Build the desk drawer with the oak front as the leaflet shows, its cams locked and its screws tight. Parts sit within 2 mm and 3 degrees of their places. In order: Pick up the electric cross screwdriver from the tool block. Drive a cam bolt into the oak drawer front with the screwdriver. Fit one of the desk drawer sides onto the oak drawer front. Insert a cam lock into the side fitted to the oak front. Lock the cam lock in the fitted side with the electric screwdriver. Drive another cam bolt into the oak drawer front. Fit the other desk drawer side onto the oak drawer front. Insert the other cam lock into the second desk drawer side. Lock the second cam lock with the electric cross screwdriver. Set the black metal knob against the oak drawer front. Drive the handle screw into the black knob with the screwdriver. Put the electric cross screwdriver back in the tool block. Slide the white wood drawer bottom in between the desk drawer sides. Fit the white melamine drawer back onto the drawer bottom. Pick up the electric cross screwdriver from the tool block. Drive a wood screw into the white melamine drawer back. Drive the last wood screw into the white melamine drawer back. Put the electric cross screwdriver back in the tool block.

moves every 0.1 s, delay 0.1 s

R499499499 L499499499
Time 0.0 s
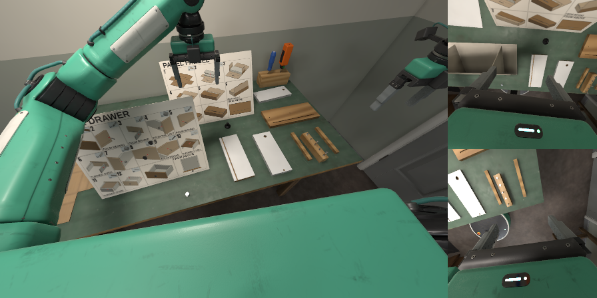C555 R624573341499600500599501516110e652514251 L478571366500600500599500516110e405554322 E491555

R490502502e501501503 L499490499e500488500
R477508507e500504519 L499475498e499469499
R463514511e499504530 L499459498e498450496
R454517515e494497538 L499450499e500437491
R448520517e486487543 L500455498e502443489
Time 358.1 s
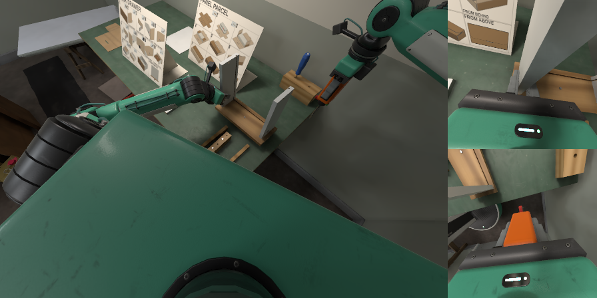C565 R589593345500600501577499564042e637550269 L503631382556564552570498429015e384606324 E528565

R535492449e527499450
R529493457e520500458
R521494469e513500469
R510496484e506500485
Re501499497
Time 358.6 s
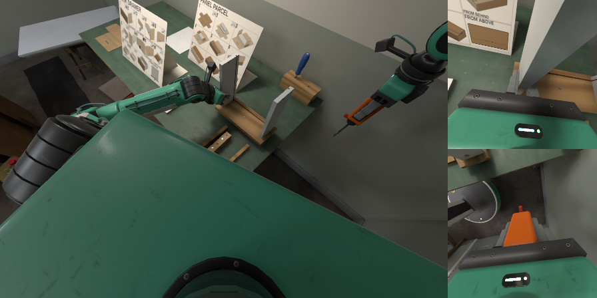C565 R605590324500600501577500564042e650550245 L502631383555564553570498429015e384606325 E528565

hold
hold
hold
hold
L504497501495500503500
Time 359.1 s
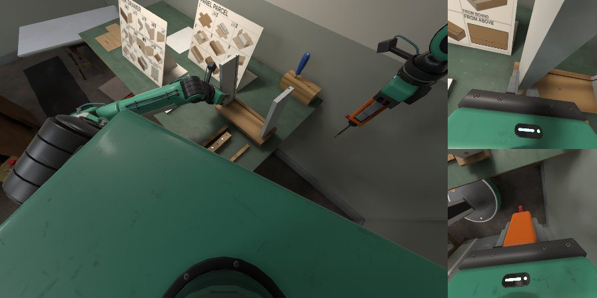C565 R605590324500600500577500564042e650550243 L503631382555564553570498429015e384606324 E528565

L508497505490500508500
L510497507488500509500
L510498507489500508500
L509498507489500508500
L509499507489499509500
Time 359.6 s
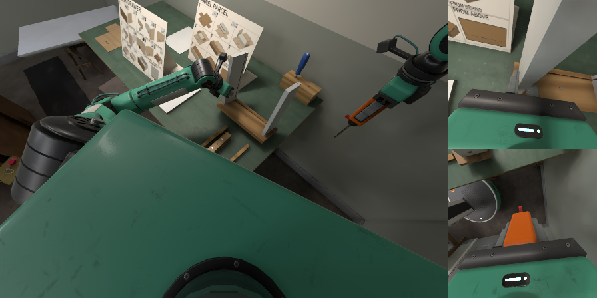C565 R605590324500600500577500564042e650550243 L507631386543581540570498428015e395606334 E528565

L510500507489499509500
L510500508490500508500
L510499508490501508500
L511497508490503508500
L514495508491507506500
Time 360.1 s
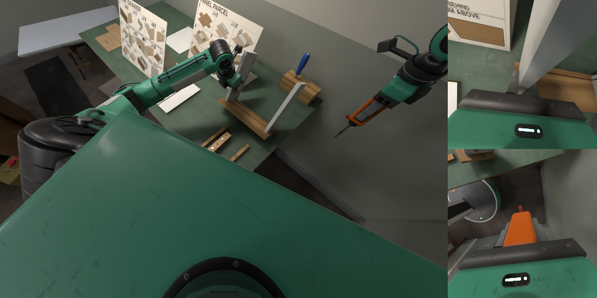C565 R605590324500600500577500564042e650550243 L512632391524594523569500428015e412605346 E528565

L515496508493510505500
L515496507494512504500
L515496507494513504500
L516496506495513504500
L516497507495512504500
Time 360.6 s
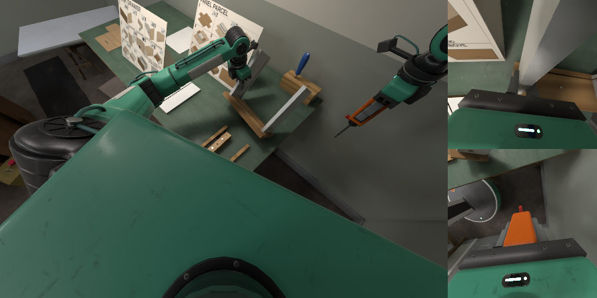C565 R605590324500600500577500564042e650550243 L519632396514599508552500415015e427600353 E528565

L516497506496513505500
L516497505496513505500
L516497505497514504500
L516497505497514505500
L516498504497513505500
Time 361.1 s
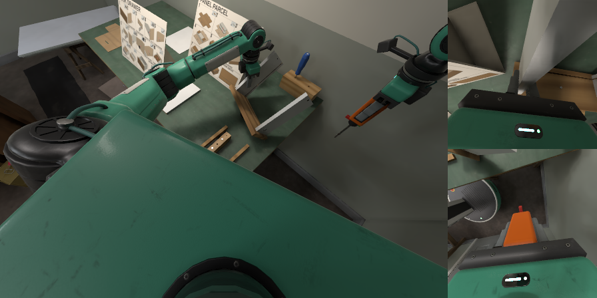C565 R605590324500600500577500564042e650550243 L528632400505600501529500404015e442595358 E528565

L517498503498513505500
L517498503498514505500
L517498504498514505500
L517499503499514505500
L517499501499513505500
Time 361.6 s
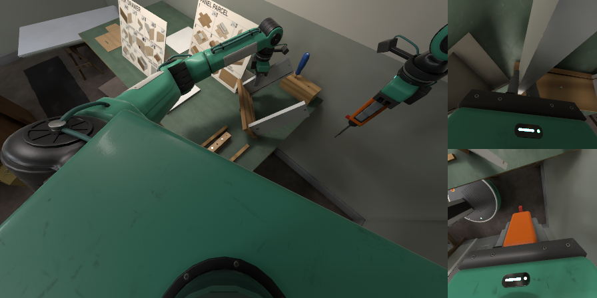C565 R605590324500600500577500564042e650550243 L538632403493600500502500400015e457589360 E528565

L517499501500513505500
L517500501500513504500
R499498499 L516500501501514504500
L516500500501514504500
L516501499501513505500
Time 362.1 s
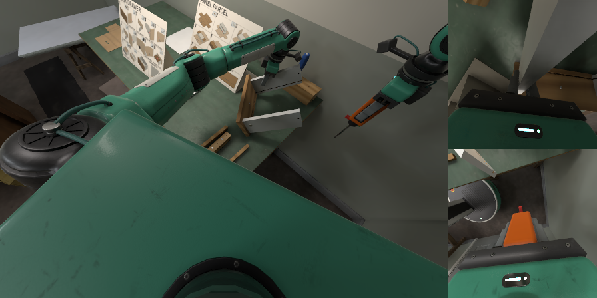C565 R605590324500600500577500564042e650550243 L547633404483598504476500403015e472584359 E528565

L516501499502514504500
L516501498502514504500
L515502498502514504500
L516502497503514503500
L515502497503514503500
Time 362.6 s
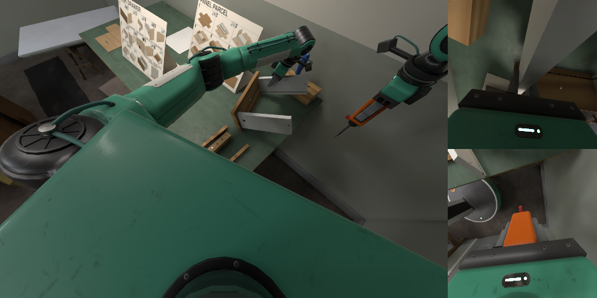C565 R605590324500600500577500564042e650550243 L555633404475596513454500411015e484580356 E528565

L514503496503514503500
L514503496504514502500
L514503495504515502500
L514503495504515502500
L513504495504514501500
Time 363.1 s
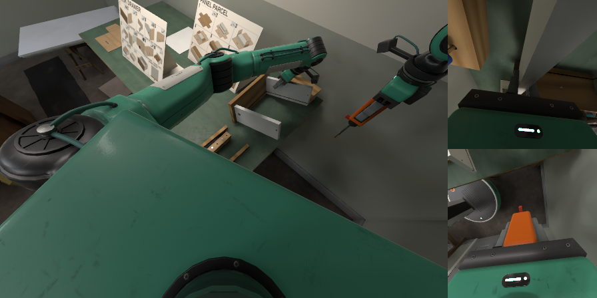C565 R605590324500600500577500564042e650550243 L563635402470591528431500428015e492578353 E528565

L512504494505514501500
L511505493505514501500
L511505493505514501500
L511505493506514500500
L511506493507514500500
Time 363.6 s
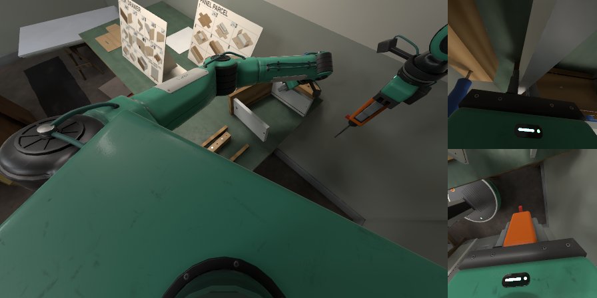C565 R605590324500600500577500564042e650550244 L570636399471584545415500447015e495579351 E528565

L510508495508512501500
L508508497509509501500
L505506498505506499500e507503496
Le503500499
hold
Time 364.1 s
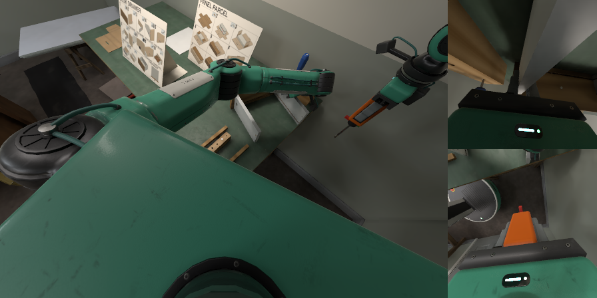C565 R604591324500600500577500564042e650551244 L574640397473575561408500460015e498582348 E528565

hold
hold
hold
L499503500500501499527
hold
hold
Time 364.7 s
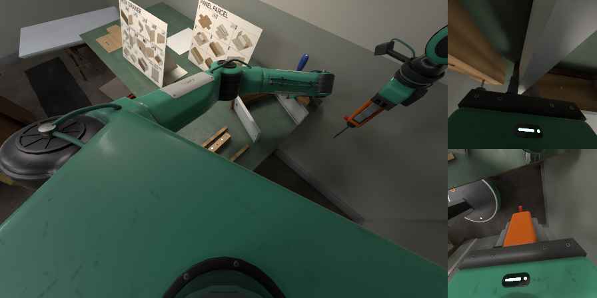C565 R605592324500600500577500564042e650551244 L575641397473574561408500460018e499581348 E528565

L498499501500501499500
L498497499
L502485488
L507471477
L510463471
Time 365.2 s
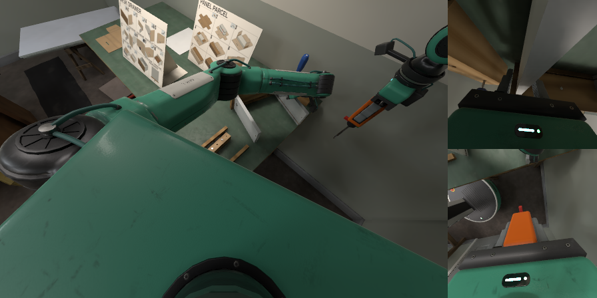C565 R604592324500600500577500564042e650551243 L575639395474575561408500461042e498581348 E528565

L509466472
L505479483
hold
L499499500
hold
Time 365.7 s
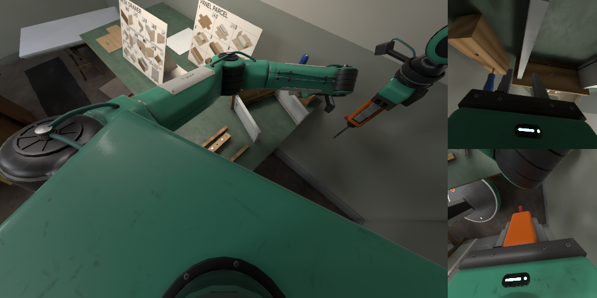C565 R604592324499600500577500564042e650551243 L579626385474575561408500461042e500576349 E528565

hold
L498498499
L500494500499502496500
L503486502498506491500
L504475501497510485500
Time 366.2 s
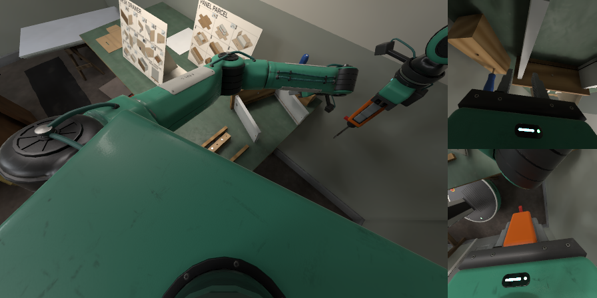C565 R604592324499600500577500564042e649551243 L580626385476576561408502462042e499576349 E528565

L504465495494513480500
L500460485492515477500e455496523
L494458475490516477500
L488460467489515480500
L483463462488513482500
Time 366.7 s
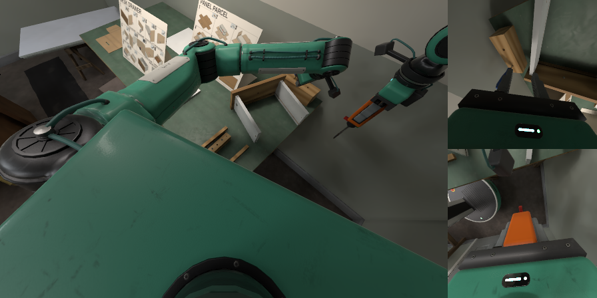C565 R604592324499600500577500564042e650551243 L581608379519583552407532483042e478574360 E528565

L483470464489510486500
L484479470491508490500
L490488480494505495500
L495495491497502498500
hold
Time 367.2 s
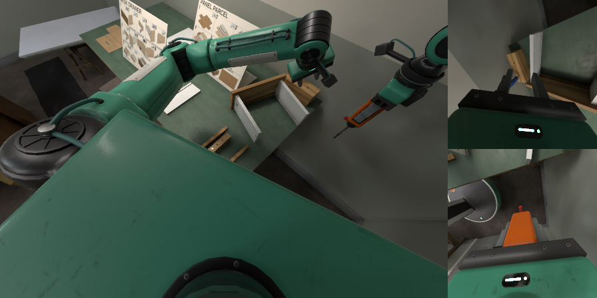C565 R605592324500600500577500564042e650551243 L574595363546583533414551491042e462578364 E528565

hold
hold
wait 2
L497500500
L496500501
hold
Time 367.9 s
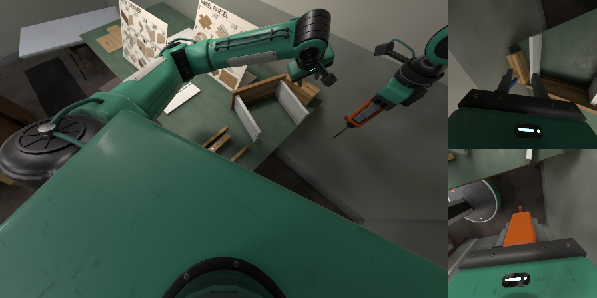C565 R605592324500600500577500564042e650551243 L574595363546583532414551491042e462578364 E528565

hold
R499496499 L499499499
R499484499
R499470500
R498463500
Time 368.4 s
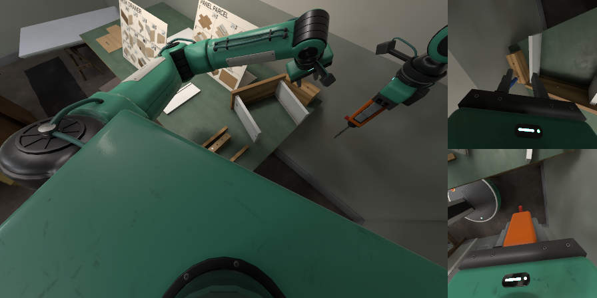C565 R605590323499600500577500564042e650550243 L573595363546583532414551491042e461578364 E528565

R498466500
R499478500
hold
hold
hold
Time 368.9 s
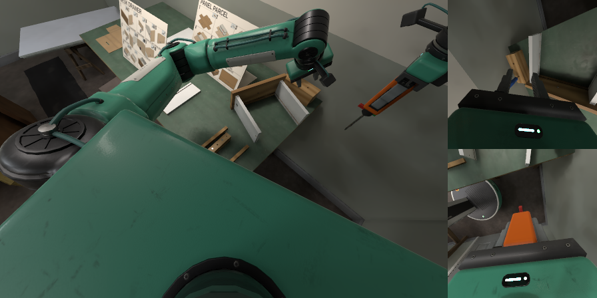C565 R605577324500600500576500564042e649545245 L573595363546583532414551491042e461578364 E528565

hold
hold
R498498499
R497498500
hold
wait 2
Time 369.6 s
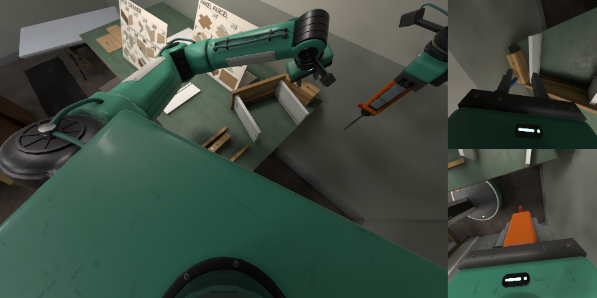C565 R604577324500600500576500564042e649545245 L573595363546583532414551491042e461578364 E528565

B499503500
B496512500
R497497500 B492525500
B488537500
B484547500
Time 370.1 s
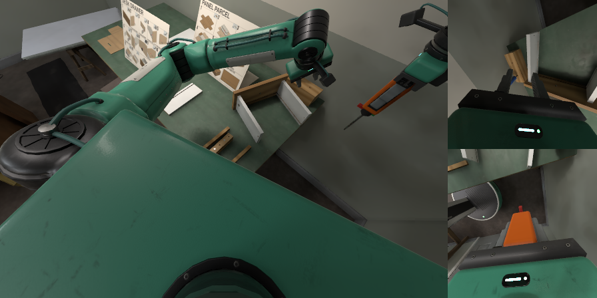C565 R604578324499600500577501564042e645545246 L573595363546583532414550491042e457578364 E528565

B482554500
B481557500
B481556500
B483551501
B486542501
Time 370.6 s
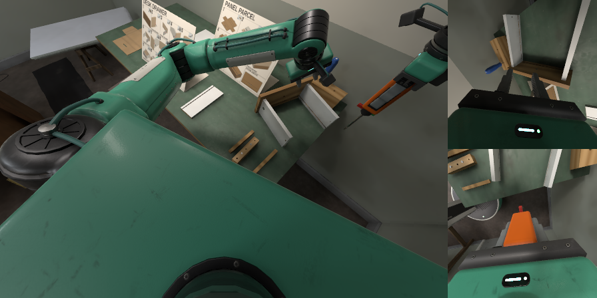C565 R604577324500600500576500564042e646545246 L573595363546583532414551491042e458578364 E528565

B490531500
B494519500
B499509500
B506509500
B515519500
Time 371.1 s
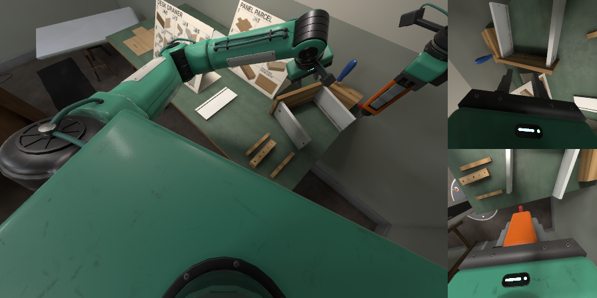C565 R605577324500600500577500564042e650545245 L574595363546583532415551491042e463578364 E528565

B522531500
B528540500
B532547501
B535550501
B535551500
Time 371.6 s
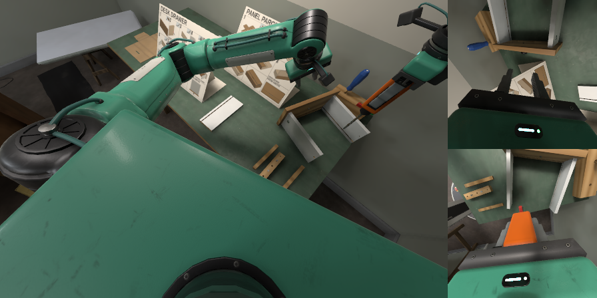C565 R604577325500600500576500564042e649545246 L573595364546583532414551491042e461578364 E528565

B534548500
B530543500
B525535501
B519527501
B511516500
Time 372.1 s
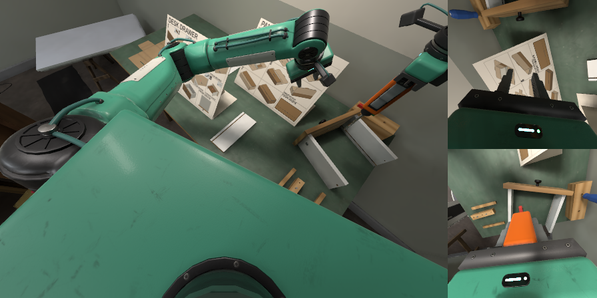C565 R604577324500600500576500564042e649545244 L573595363546583532415551491042e462578363 E528565

B506508500
B508508500
B518516500
B529526500
B537534500
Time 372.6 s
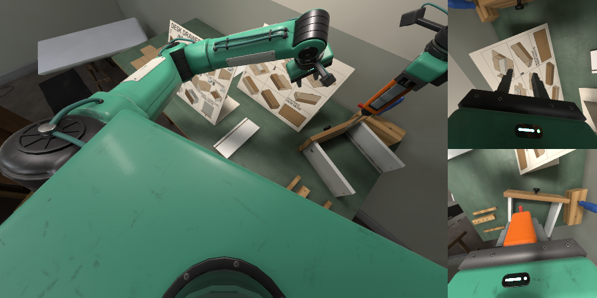C564 R604577325499600501577500564042e648545248 L573594364546583532414551491042e461578366 E528565

B541538500
B543539500
B542538500
B537534500
B529527500
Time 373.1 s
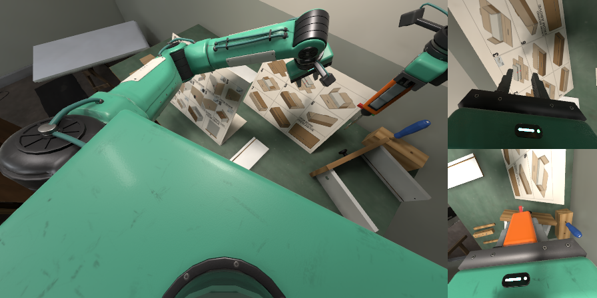C565 R604577324500600500577500564042e649545245 L573595363546583532414551491042e461578363 E528565

B520518500
B510508500
hold
hold
hold
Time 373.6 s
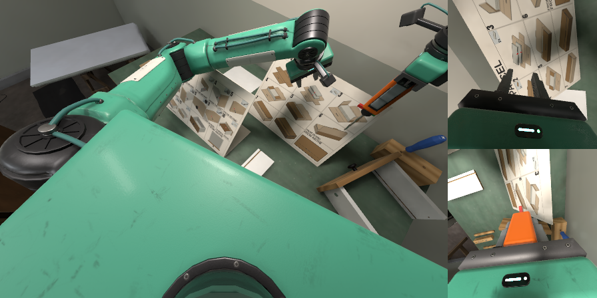C565 R604577323500600500576500564042e649545244 L573595363546583532414551491042e461578363 E528565

hold
hold
hold
hold
hold
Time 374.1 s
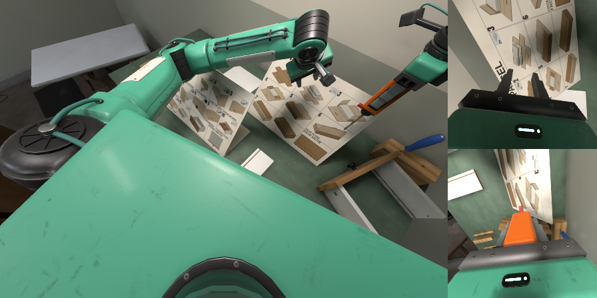C565 R604577324500600500577500564042e649545245 L573595363546583532414551491042e461578363 E528565

hold
E499499
E486494
E462482
E430467
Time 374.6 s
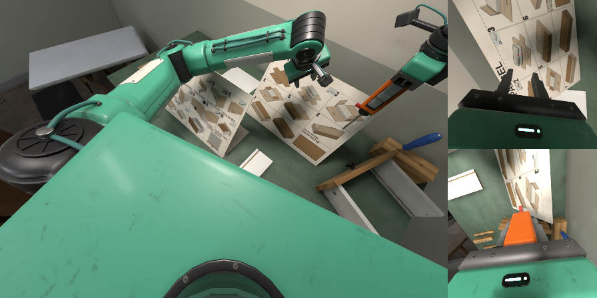C564 R602577327500600500575500566042e649545249 L570595365545583533415551489042e458578362 E527564

E398452
E372440
E355432
E348428
E352430
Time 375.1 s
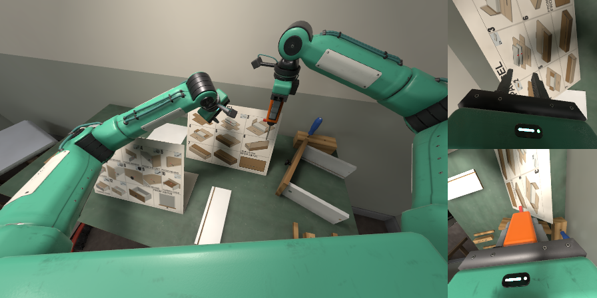C548 R532582364500600500524500597042e614550327 L484600378518583553436551442042e393583312 E492548

E367437
E391449
E423464
hold
hold
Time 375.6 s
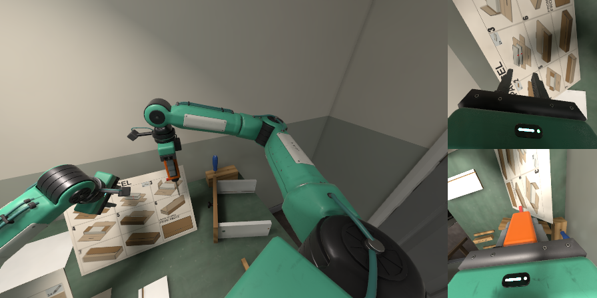C532 R452588356500600500465500594042e541556372 L405606341486583554479551416042e366589235 E458532

hold
hold
hold
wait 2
R514498504500503500500
R529498511500508500500
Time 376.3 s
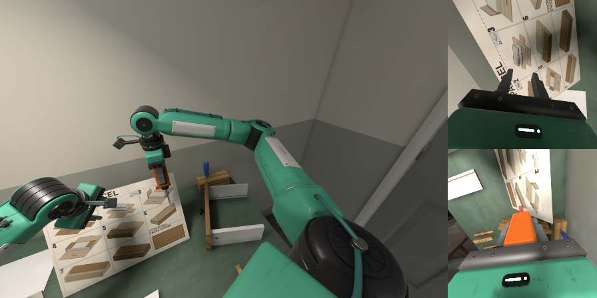C530 R444589353500600500459500591042e532556374 L397606334482583553485551415042e366589227 E454530

R543498518500513500500
R550497524500517500500
R550497530500520500500
R545498536500522499500e546499493
R536498544500525499500
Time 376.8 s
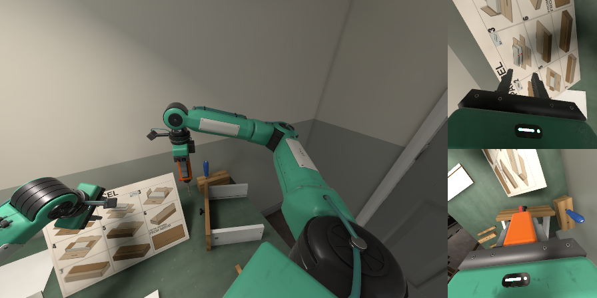C530 R465588364499600500484500599042e554558373 L397606334482583553485551415042e365589227 E454530

R527498549500527500500
R520498553501527500500
R518498555501528499500
R516497556501528499500
R516498556501528500500e494497502
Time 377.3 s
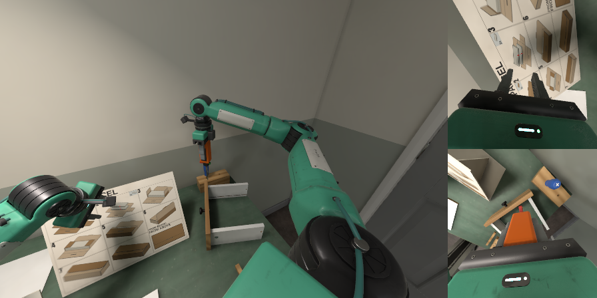C530 R479587388500600499527501596042e567557371 L397605334482583553485551415042e365589227 E454530

R515498555501527500500e492496502
R516498555501525500500e486496504
R515500555501523499500e483499503
R513506551502522499500e479500505
R508525533502519499500e487507503
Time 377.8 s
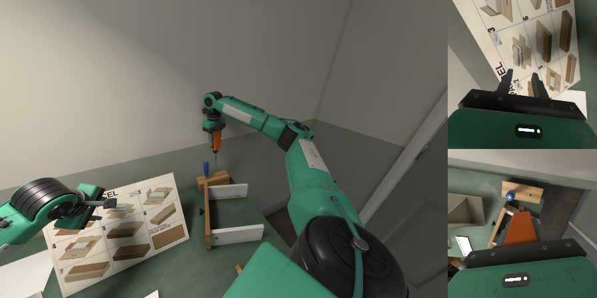C530 R488589422500600499573501568042e563557372 L397606334482583553485551415042e365589226 E454530

R503543513501515500500
R501543502501509500500
R500531499
R499515498
hold
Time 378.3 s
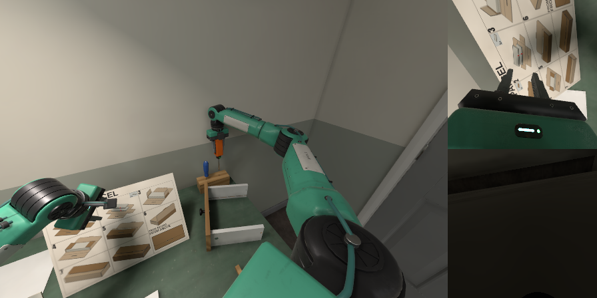C530 R491608432500600500587500550042e562564372 L397607334482583553485551415042e365590226 E454530

hold
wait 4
R499497498
hold
hold
hold
